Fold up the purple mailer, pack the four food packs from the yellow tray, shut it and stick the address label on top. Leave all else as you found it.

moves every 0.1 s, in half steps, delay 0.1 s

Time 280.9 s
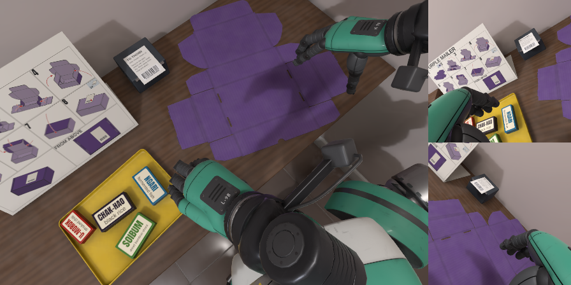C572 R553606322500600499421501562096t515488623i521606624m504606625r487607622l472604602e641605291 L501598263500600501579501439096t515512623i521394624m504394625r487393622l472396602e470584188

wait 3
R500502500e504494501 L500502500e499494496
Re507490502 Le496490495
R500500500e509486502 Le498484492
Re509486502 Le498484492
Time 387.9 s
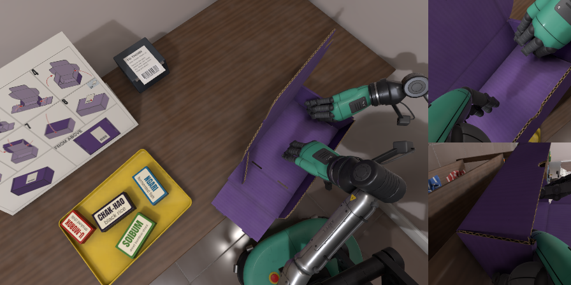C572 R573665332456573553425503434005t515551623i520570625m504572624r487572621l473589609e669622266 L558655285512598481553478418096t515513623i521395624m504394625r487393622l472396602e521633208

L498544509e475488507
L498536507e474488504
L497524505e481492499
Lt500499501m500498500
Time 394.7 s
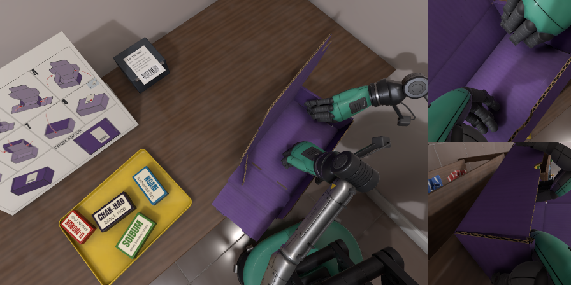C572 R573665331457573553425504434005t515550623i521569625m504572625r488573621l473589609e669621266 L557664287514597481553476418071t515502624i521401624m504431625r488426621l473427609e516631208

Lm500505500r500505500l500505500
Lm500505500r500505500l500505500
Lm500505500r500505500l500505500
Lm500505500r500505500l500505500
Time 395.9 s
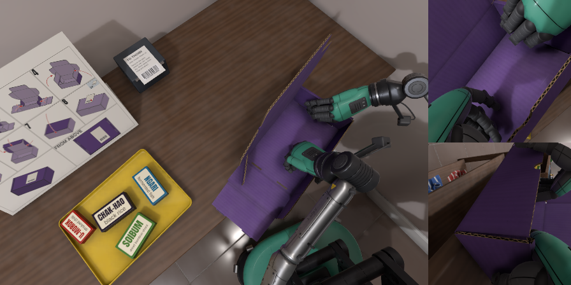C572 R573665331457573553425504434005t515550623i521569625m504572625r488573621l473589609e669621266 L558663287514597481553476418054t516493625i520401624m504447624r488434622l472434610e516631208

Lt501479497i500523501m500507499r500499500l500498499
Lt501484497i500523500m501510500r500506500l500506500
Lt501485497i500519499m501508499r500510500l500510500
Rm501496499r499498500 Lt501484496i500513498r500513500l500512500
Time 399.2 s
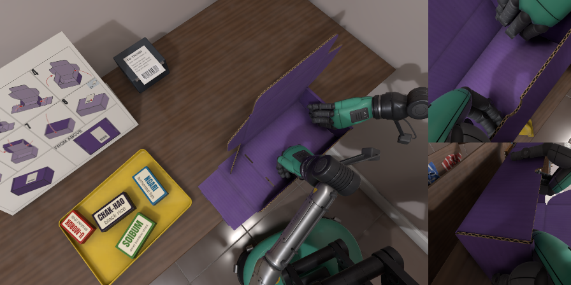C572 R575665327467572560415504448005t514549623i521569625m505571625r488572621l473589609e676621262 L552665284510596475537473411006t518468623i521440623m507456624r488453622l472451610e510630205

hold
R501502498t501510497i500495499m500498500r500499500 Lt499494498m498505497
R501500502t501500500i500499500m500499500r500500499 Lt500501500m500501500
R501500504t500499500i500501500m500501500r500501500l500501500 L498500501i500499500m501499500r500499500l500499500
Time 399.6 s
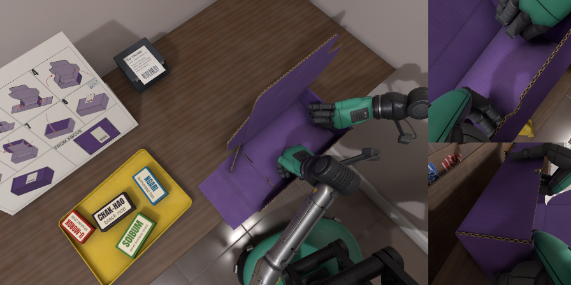C572 R575665327467573560415504448007t514549624i521569626m505571625r488572621l473589609e676621262 L552665284510596475537473411006t518468623i521440623m505456624r488453622l472451610e510630205

Rt500499500i500502500m500502500r500502500l500502499 L498498501t500502500i500498500m502498500r500498500l500498500
Rt500498499i500502500m500503500r500503500l500503499 L500494500t500502500i500497500m501497500r500497500l500497500
Rt500497499i500502500m500503500r500503500l500504499 L500488500t499503500i500496500m501496500r500496500l500496500
Rt500484498i500507500m500508500r500508500l500507497 L500470500t498508501i500488502m501487501r500490500l500488500
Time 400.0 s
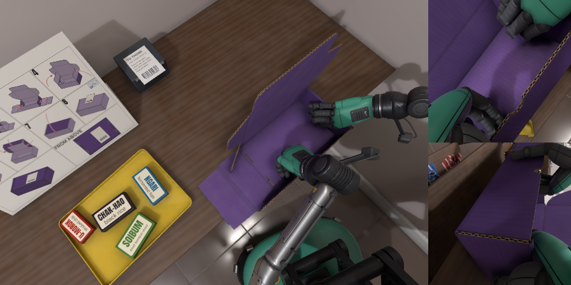C572 R575665328466572560415504448012t514546624i521572626m505574625r488575621l473591609e676621262 L552663284510596475537472411012t518471623i521436623m507454624r488450622l472447610e510630205

Rt500475500i500513500m500513500r500513500l499511495 L498442499t498513501i500482503m500472502r500479501l500477500
Rt501472501i500516500m499517500r500516500l500510496 L491422497501498498500t498516501i500480502m499470502r500470500l499477501
Rt501475501i500517500m499518500r500516500 L479416494505496496500t498518501i499482501m499478501l498476500
R498500501493498496500t501479501i500517500m500518500r500516500l499506497 L461430487513490494500t499518500i499484500m498479500r500480499l500480497
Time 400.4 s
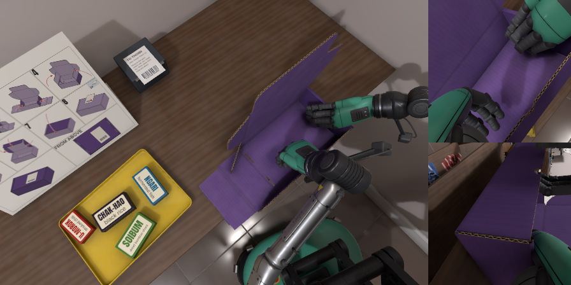C572 R575665328466572560415504448060t515516624i521590626m504593625r488593622l473601604e676621262 L550650284512596476537474411057t516489625i521412626m507423626r487420622l471419611e508628207

R495498504483494491500t500481500i500513499m500513500r500514500 L441454478521482492500i500489500m498483500r500485499l501486496e455498447
R492494507475492485500t500482500i500509498 L427478471526476488500t500506499m498488499l502493497
R490492507470492482500 L422490469527474486500i500499500
R489492505469494480500 L422492469529474485500i500502500
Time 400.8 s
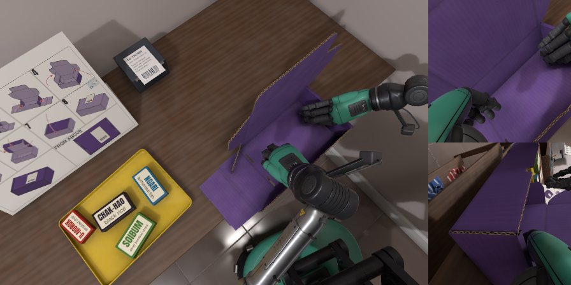C572 R574665328471584547418503443096t515493624i521602625m504606625r488607622l472605602e670620268 L537643279521598495549485414082t515501624i521401626m505406625r487406621l473408608e499628193

R491492505470494482500 L423492466530474487500i500504500
R491492505470494482500 L419494472528476490500i500504499
R492494507468492482500 L410502478524480491500
R492494507469492480500i500501500 L404514493519484492500
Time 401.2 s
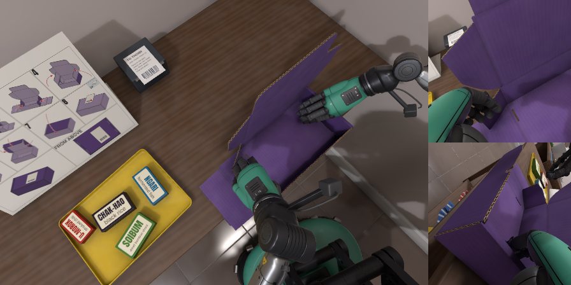C572 R573664329482595526421502439096t515492624i521603625m504606625r488607622l472605602e659616276 L521642275528594518561497421080t515501624i521406625m504406625r487406621l473407608e493625171

R490496507469492480500i501500500 L403528510
R491496505477494484500i500499500m500499500r500498500 L425550522504496499500
R495498504487498491500m500498500r500497500 L460576526
Rm500497500r500497500 L491574519e513514502
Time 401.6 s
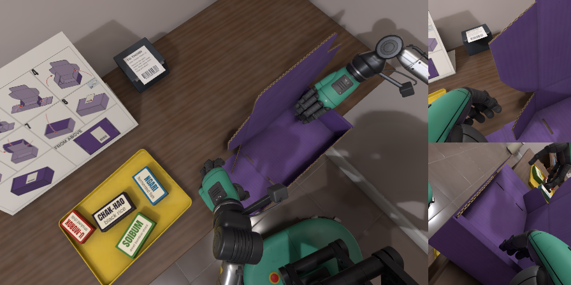C572 R572663329491599511424500435096t515492624i521602625m504605625r488605622l472605602e649612281 L507649277529593524564499423080t515501624i521406625m504406625r487406621l473407608e491622164

R502498499m500497500 L505542509
hold
hold
hold
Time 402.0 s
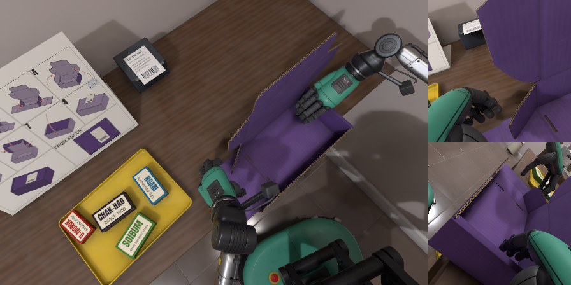C572 R572663329492599510423500436095t515492624i521602625m504602625r488603622l472605602e648612281 L506656279529593524564500424080t515501624i521406625m504406625r487406621l473407608e493624165

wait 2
R501498498
R501498496 L501498498
Rl500499501
Rl500498501
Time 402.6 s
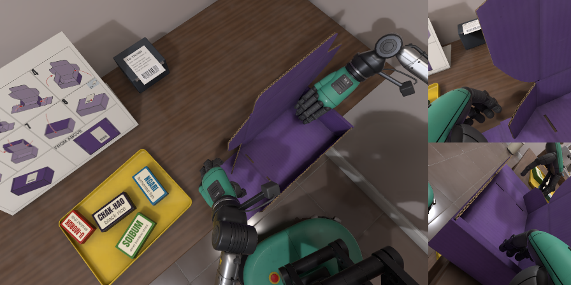C572 R572663328492599510423500436095t515492624i521602625m504602625r488603622l472605602e648612281 L507656279529593524564500424080t515501624i521406625m504406625r487406621l473407608e493624165

Rl500497502
hold
hold
Re491510492
Re480522483
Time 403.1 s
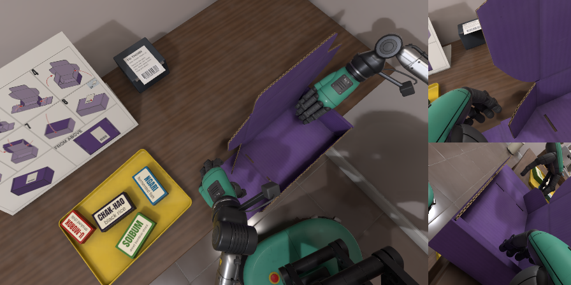C572 R572663329492599510423500436095t515492624i521602625m504602625r488603622l472601604e648613281 L507656279529593524564500424080t515501624i521406625m504406625r487406621l473407608e493624165

Re473530479
Re469530478
R500500500500500500500e466528477
R500500500e464524477
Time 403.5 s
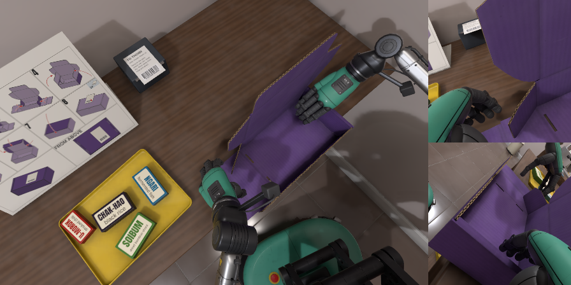C572 R572663329491599510423500436095t515492624i521602625m504602625r488603622l472601604e642618276 L507656279529593524564500424080t515501624i521406625m504406625r487406621l473407608e493624165

Re475516485
hold
hold
hold
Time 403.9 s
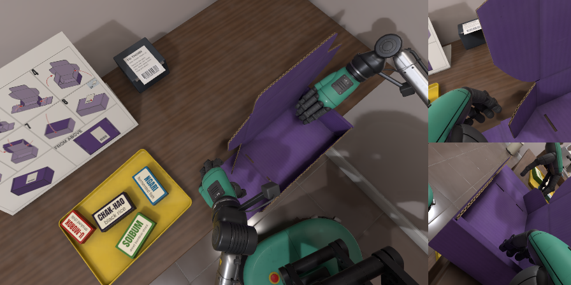C572 R572663329491599510423500436095t515492624i521602625m504602625r488603622l472601604e639621274 L507656279529593524564500424080t515501624i521406625m504406625r487406621l473407608e493624165

hold
R502498499 B500499501
R504498499 L501500502500502500500 B500499503
R506500500500502500500 L502500506 B500498505
R508500500500504500500 L504498507500504500500 B500497507
R510500499500504500500 L505498509 B500496509
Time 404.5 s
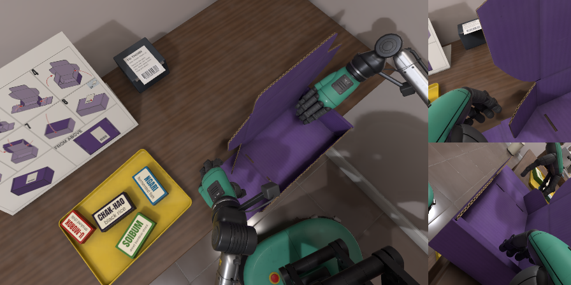C572 R572663329491599510423500436095t515492624i521602625m504602625r488603622l472601604e639621275 L506656279529593524564500423080t515501624i521406625m504406625r487406621l473407608e494624165

R513500500500504500500 L505498511500504500500 B500495511
R515500500500504500500 L505500511500504500500 B500494512
R516500499500506500500 L506500513500506500500 B499494514
R519500501500506500500 L509498516500506500500 B499494516
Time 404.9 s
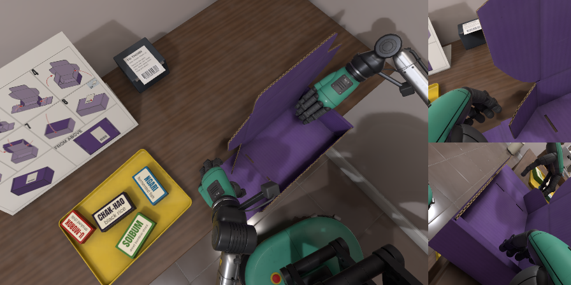C572 R572663329491599510423500436095t515492624i521602625m504602625r488603622l472601604e641622276 L506656279529593524564500424080t515501624i521406625m504406625r487406621l473407608e497624164

R518498499500508500500 L507498517500508500500 B500493517
R518498499500508500500 L507500517500508500500 B500491518
R523500501500508500500 L508500519500508500500 B500491520
R525500501500508500500 L510500520502508499500 B500491521
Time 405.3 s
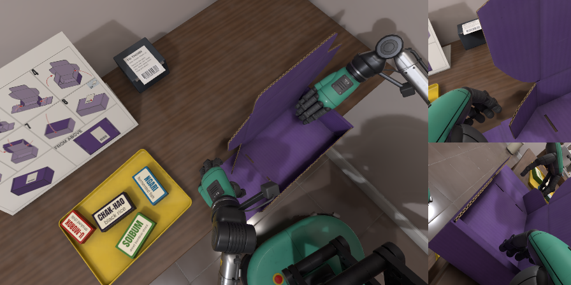C572 R572663328491599510423500436095t515492624i521602625m504602625r488603622l472601604e643623277 L506656279529593523564499423080t515501624i521406625m504406625r487406621l473407608e500625164

R525498499500508500500 L510498520502508499500 B500491522
R522500498500508500500 L510500520500510500500 B499490523
R525500499500510500500 L511498522500510500500 B499489524
R529500500500510500500 L511498524500510500500 B500489525
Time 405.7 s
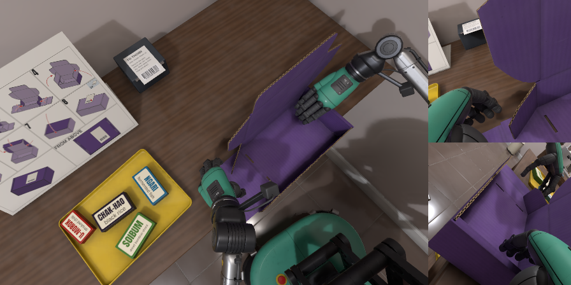C572 R571663328491599510423500436095t515492624i521602625m504602625r488603622l472601604e646626280 L506656279529593524564500423080t515501624i521406625m504406625r487406621l473407608e506625164

R530500502500510500500 L511500524500510500500 B500488525
R528500502500510500500 L511500524500510500500 B500488526
R527500498499510498500 L511500524500510500500 B499488526
R529498498500510500500 L511498524500510500500 B500489527
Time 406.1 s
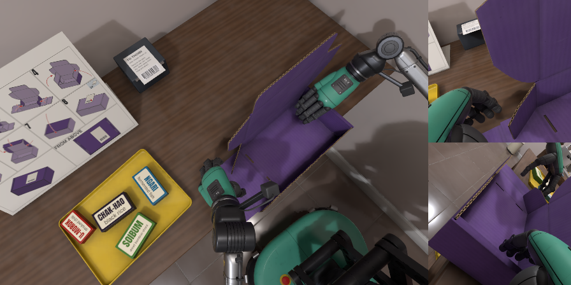C572 R571663329491599511423500436095t515492624i521602625m504602625r488603622l472601604e649627284 L506656279529593523564499423080t515501624i521406625m504406625r487406621l473407608e512626164

R530500497500510500500 L511500524500510500500 B500489526
R529500500498510501500 L511498524502510499500 B500489526
R528500502498510499500 L512500526500510500500 B499488526
R527498500500510500500 L511498524500510500500 B499488526
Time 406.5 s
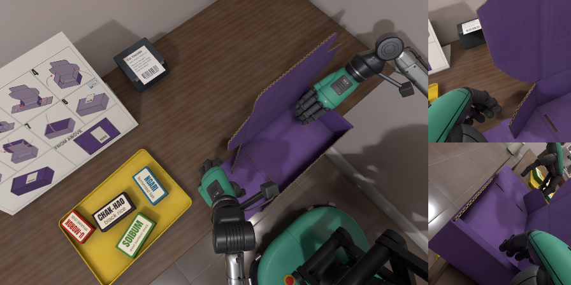C572 R571663328491599510423500436095t515492624i521602625m504602625r488603622l472601604e652629287 L506656279529593524564499423080t515501624i521406625m504406625r487406621l473407608e517626165

R529498498500510500500 L511498524500510500500 B500489526
R529500498500510500500 L511498522502510501500 B500489525
R525500499500510500500 L509500522502510499500 B500489524
R523500501500510500500 L509500522500508500500 B499490523
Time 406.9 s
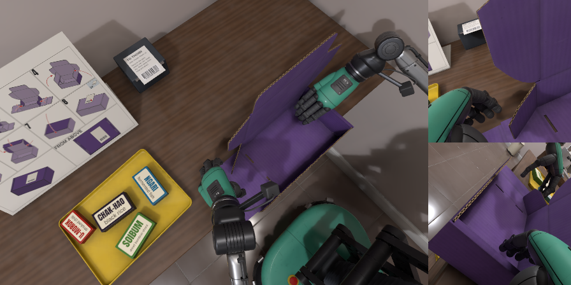C572 R571663328491599510423499436095t515492624i521602625m504602625r488603622l472601604e654630289 L506656279529593524564500423080t515501624i521406625m504406625r487406621l473407608e522626165

R525500499500508500500 L510498520500508500500 B500491523
R522500498500508500500 L509498518500508500500 B500490522
R521500500500508500500 L507500517500508500500 B500491520
R520500503499508498500 L508500519500508500500 B499492518
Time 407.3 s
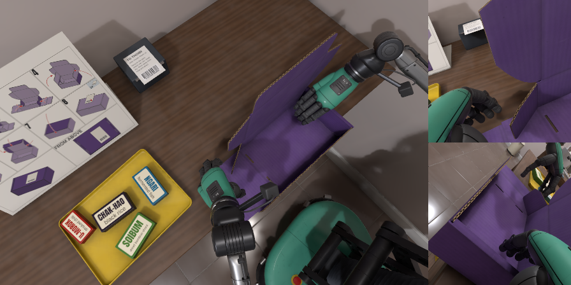C572 R571663328491599510423499436095t515492624i521602625m504602625r488603622l472601604e657631293 L506656279529593524565499424080t515501624i521406625m504406625r487406621l473407608e527626167

R521500500499506498500 L507498517501508502500 B499493517
R518498497500506500500 L506498513500506500500 B500492516
R516500499500506500500 L506500513500504500500 B500493514
R513500500500504500500 L506500513500504500500 B500494513
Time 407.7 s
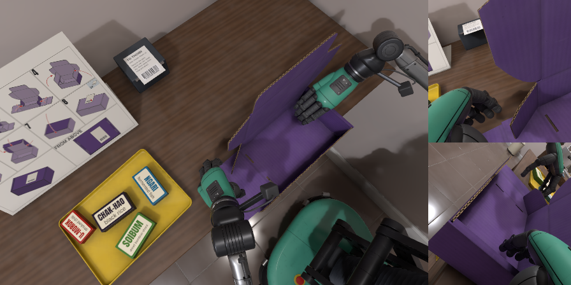C572 R571663328491599510423500436095t515492624i521602625m504602625r488603622l472601604e658631295 L506656278529593524564499423080t515501624i521406625m504406625r487406621l473407608e531626168

R511500501500504500500 L505500511500504500500 B500496511
R510498497 L504498505500504500500 B500496509
R506498498500502500500 L502500506 B500497507
R506498500500502500500 L501500504500502500500 B500497506
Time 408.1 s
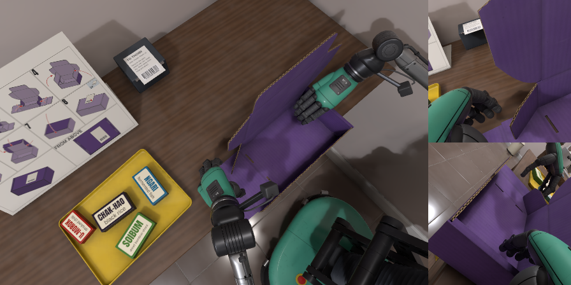C572 R571663328491599510423500436095t515492624i521602625m504602625r488603622l472601604e659631297 L506656279529593524564499424080t515501624i521406625m504406625r487405621l473407608e532626168

L501498504
B499499502
hold
L501500498
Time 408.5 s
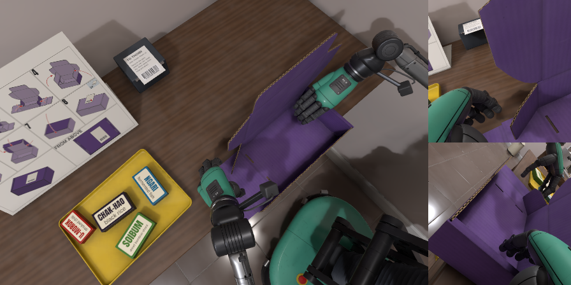C572 R571663328491599510424500435095t515492624i521602625m504602625r488603622l472601604e659631297 L506656278529593524565499424080t515501624i521406625m504406625r487406621l473407608e533626168

L502500499
hold
hold
hold
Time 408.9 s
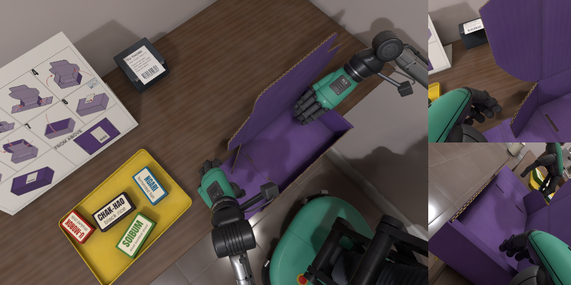C572 R571663328491599510424500435095t515492624i521602625m504602625r488603622l472601604e659631297 L506656278529593524565499424080t515501624i521406625m504406625r487406621l473407608e533626168

R491510484503500491500 L517506501
R483520472508502483500 L538514503
R484526473506502486500 L562514498502500499500
R492526488 L577506494
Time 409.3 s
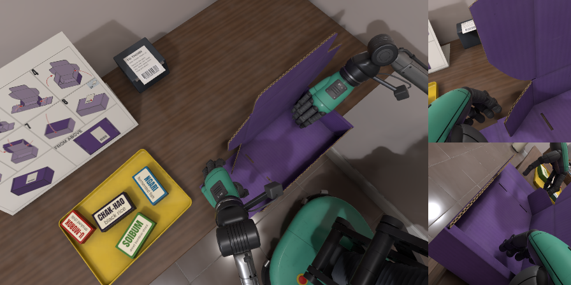C572 R569666325498599513423507436095t515492624i521602625m504602625r488603622l472601604e657631297 L511658279529593524565499424080t515501624i521406625m504406625r487406621l473407608e536628167

R499526496 L586500502
R501530498499500498500 L585500521
R500530500 L574500545i500500501
R500530500m500502501 L557500560
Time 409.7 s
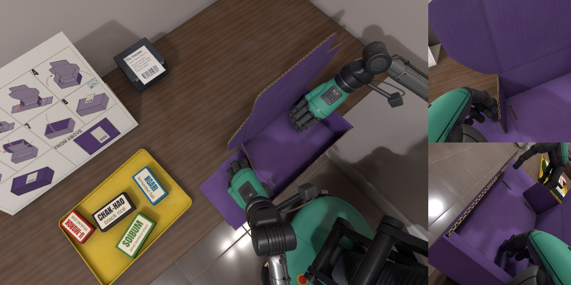C572 R569667324498599513423506436095t515491624i520602625m504601625r488603622l472601604e657632297 L525658279529593525565500424081t515501624i521405625m504406625r487406621l473407608e540631166

Ri501501500 L533502547i501502501
L513502521
Rm500503501
R501528498504500493500
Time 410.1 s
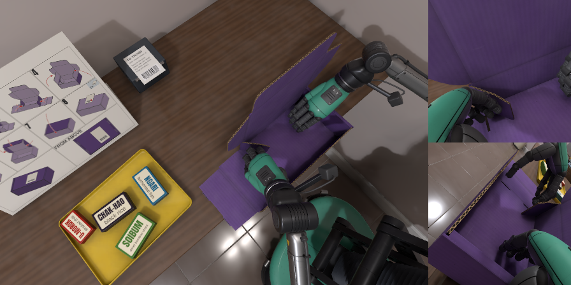C572 R568667324497599512423505436095t515491624i521601626m504601625r488603622l472601604e657632297 L534659287529593524565500424080t515501624i521407626m504406625r487406621l473407608e543633174

hold
Rm500504501 Li500499499
Ri501502499
Rm500505501 Li500498499
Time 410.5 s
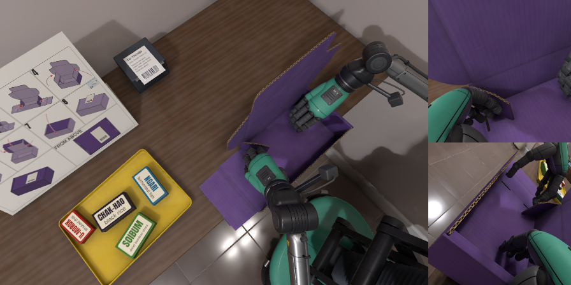C572 R569667324497599512423505436095t515491624i521601625m504601625r488603622l472601604e657632297 L534659287529593525565500424079t515501624i521407625m504406625r487406621l473407608e543633174

L493502504
Ri502502500 L493504504i501498500
hold
Rt501501500m500506501 L497502503
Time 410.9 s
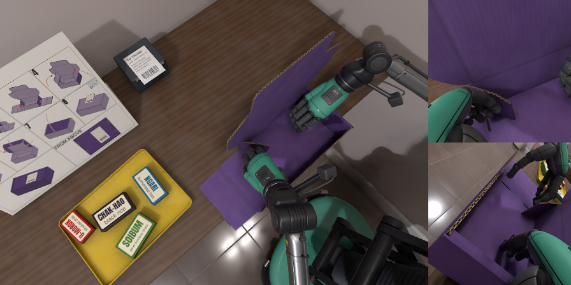C572 R568667324497599512423505436096t515491624i522603625m504601625r488603622l472601604e657632297 L533659287529592525565500424080t515501624i522406625m504406625r487406621l473407608e543633174

Ri501500500 Li500498500
hold
Ri500499500m499507501 L494502502
R500526500 L474502483500494506500
R500522500m499508501 L443502456500486513500
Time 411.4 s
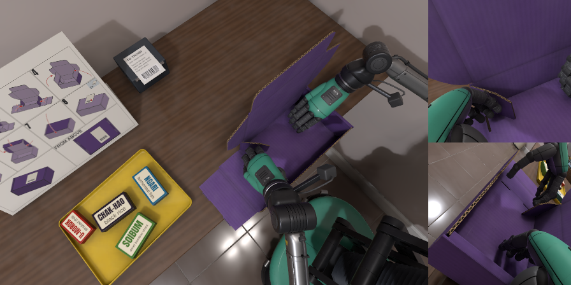C572 R568667324496599512423505436095t516492624i522603625m504601625r488603622l472601604e657632297 L533659287529593525565500424080t515501624i521405625m504406625r487406621l473407608e543633174

Ri500499500 L425502437500480515500
Rt500500499i499499500m499509501 L421504429500480513500i500501500
Rt500501500i499498501 L424506426503480510500e494486429
Rt499502500i499497501m499510501 L428506425504480507500
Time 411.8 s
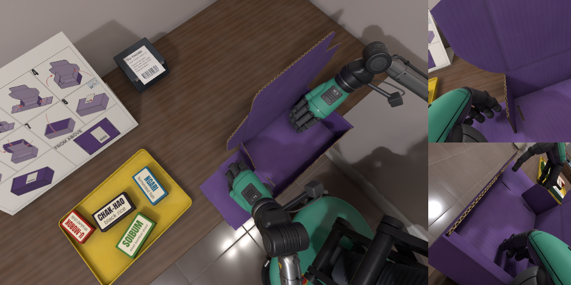C572 R568667324497599512423505436094t516492624i521602625m504600625r488603622l472601604e657632297 L520659276517595528573507432081t515501624i521405625m504406625r487406621l473407608e542632163

Rt499503501i500496501 L441504421504482507500
Rm499510500 L462504420504484505500
Rt500502500m499511500 L500504423503490503500
L537504433
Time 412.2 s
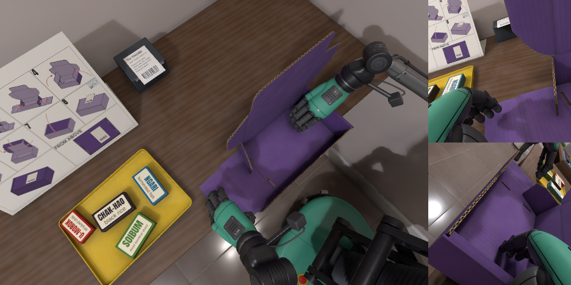C572 R568667324496599512423505436091t515495624i521600626m504601626r488603622l472601604e657632297 L508659258508594533581513443080t515501624i521405625m504406625r487405621l473407608e544628144

Ri500497501 L554502470
Rm499512500 L552502514
Ri500496501m499512499 L545502545
Rt500497500 L539502553
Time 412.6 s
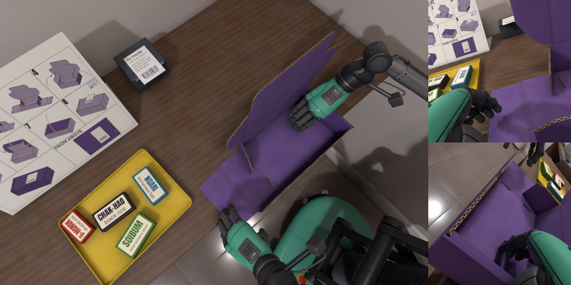C572 R569667324496599512423505436089t515496624i521600626m504601626r488603622l472601604e657632297 L518659254507594534581514444080t515501624i521405625m504406625r487406621l473407608e550630142

Rt500496500m499513499 L514500561e497522559
Rt500496500 L487500569
L475498578498506499500
R499522498 L484498582498510499500
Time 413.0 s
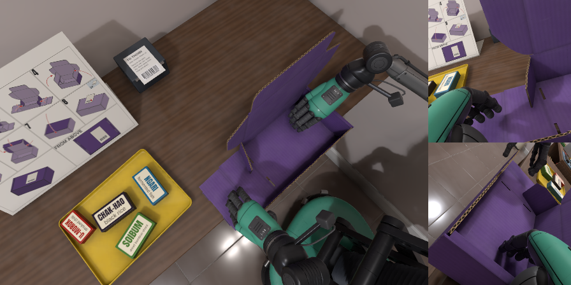C572 R569667324496599512423505436095t515491624i521600626m504603625r488603622l472601604e657632297 L521659264507594533581514444080t515501624i521405625m504406625r487405621l473407608e549633151

L501496583496518495500
Ri500495501 L517498578493522492500t502498501
Rm501493500 L516498556493518492500
Rm501490500 L508500527
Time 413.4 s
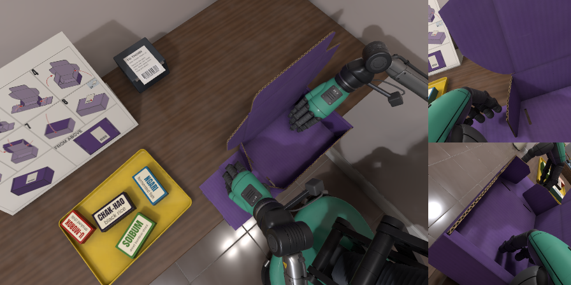C572 R568667324496599511423505436096t515490624i520600626m503613625r488603622l472601604e657632297 L521659282515595528574508433081t513501624i521405625m504406625r487405621l473407608e543633170

Rt500502500m501491500 Lt503499501
Ri501495501
Ri501494501 Lt503498500
Rt500501500 L504502505t504504500i500495500m500495500r500494500l499493497
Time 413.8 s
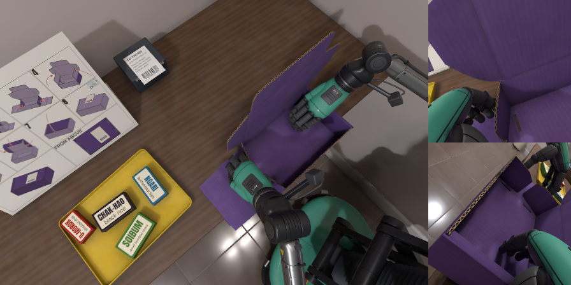C572 R568667324497599511423505436094t515492624i520599626m504603625r488603622l472601604e657632297 L522659283517595527573507432080t514501625i521405625m504406625r487406621l473407608e543633171

Ri501494502 L515502516498504499500t504511498i500490499m500489500r500492500l499490495
L529502527494510495500t503514497i500491499m500489500r500489500l499490495
Rt500502500i501493501 L536504531494512495500t503513496i500494499r500494500
Rt501504500i502494501 L538504530494510495500t503510497i500496499r500496500
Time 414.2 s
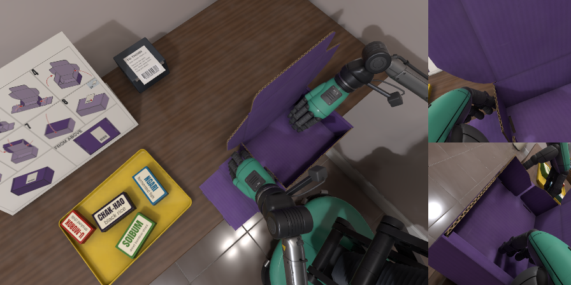C572 R568667324497599511423505436093t515492624i520598627m504603625r488603622l472601604e657632297 L525659286519595524570504429096t515510623i520396624m504395625r487395622l472398603e543633175

Ri502495501 L538504530496510495500i502497499r500499500
Ri502496501 L531500528496508495500t503502499
L523502522t503500500i502498499
L515502516t504498500
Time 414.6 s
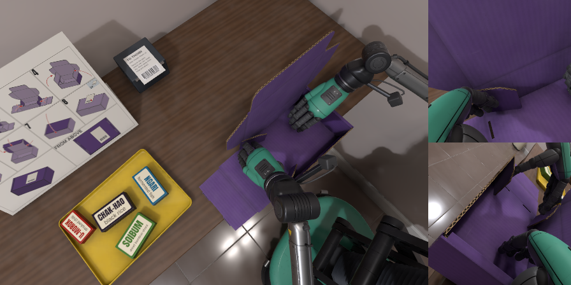C572 R568667324496599511423505436090t516496624i521599626m504603625r488603622l472601604e657632297 L533659291523595520566500424096t517516621i521393624m504394625r487393621l472395602e544633180

L512502513t503497501i501500500
Rt499500500 L499500502t501497501i500501501m500499500
L462498471t499497501
L427498442e466486441
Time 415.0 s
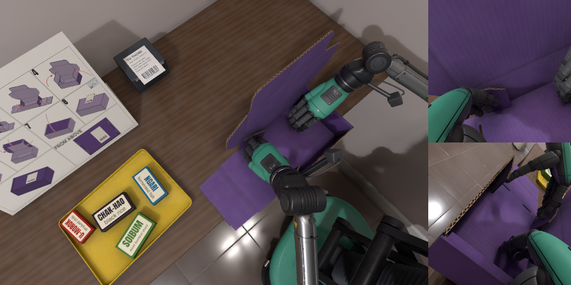C572 R568667324497599511423505436090t516496624i521599626m504603625r488603622l472601604e657632297 L535659293523595520566500425096t519512622i522393624m504395625r487393621l472395602e545633181

L410496427
L413496424501500502500
L426498420503502512500t499502500
Ri501495501 L444502416506502521500
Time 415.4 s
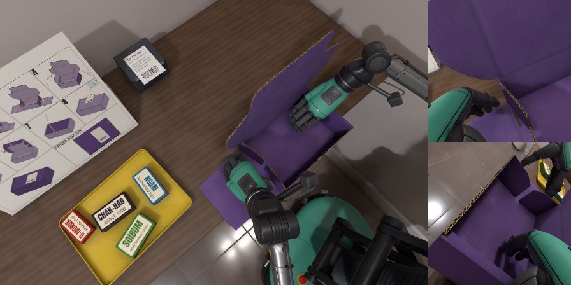C572 R568667324496599511423505436090t515496624i521599626m504603625r488603622l472601604e657632297 L517658277522595521566502424096t518510623i521394624m504394625r487393621l472395602e538629164

L468504420508500529500
L486506425510500535500t499501500
L496508430511500536500t498500500
L497510432511502536500t498500500
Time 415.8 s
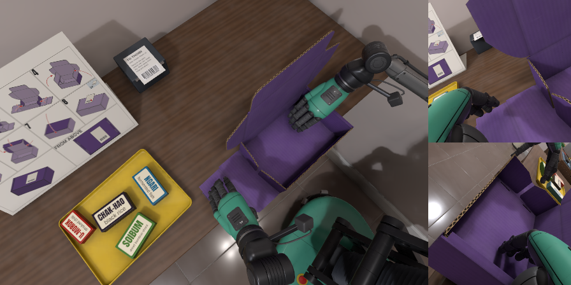C572 R568667324496599511423505436090t515496624i521599626m504603625r488603622l472601604e657632297 L511658261501596527563520425096t517513623i521394624m504394625r487393621l472395602e542626144

L499512432513502536500
L505516432515502535500
Ri501494501 L515526437520504532500
L523534443525506528500
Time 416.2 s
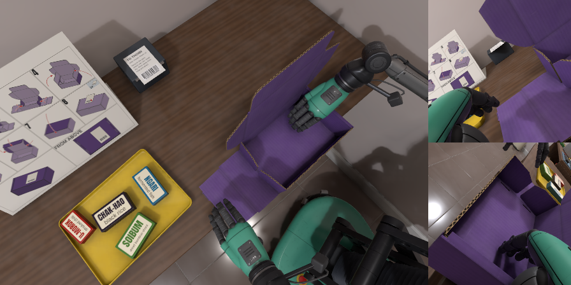C572 R568667324496599511423505436090t515496624i521599626m504603625r488603622l472601604e657632297 L511660248478591536553542427096t515512623i521394624m504394625r487393621l472395602e554623128

L528542448530508523500
L533548451531510520500
Rt500500501i501493502 L532554453531510520500
L530562460531510520500
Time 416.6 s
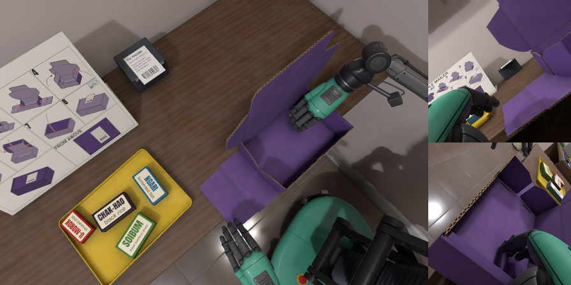C572 R568667324496599511423504436090t515496624i521599626m504603625r488603622l472601604e657632297 L516667238467576556540564435096t515512623i521394624m504394625r487393621l472395602e583626124

Ri502492502 L522574475532508518500
Rt501501500 L511586495534508515500
Ri502493502 L500592515534508515500e496552593
Rt501500500 L490580536532506516500e450548584
